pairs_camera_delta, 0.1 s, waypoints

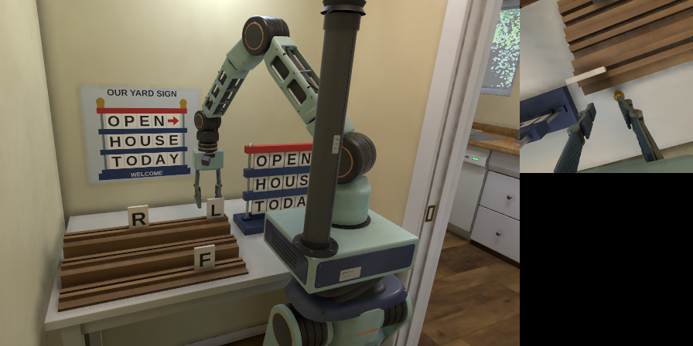R -180 96 1163, -4 95 30, -94 6 -33, 50. Base. Camera 572, 6 -95 -30

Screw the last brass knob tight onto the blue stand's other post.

position x=-36 y=+37 z=+15 rotation rx=-0.2 ry=+0.3 rz=+1.0 | base forward=+0 left=-1 turn_left=+0.0
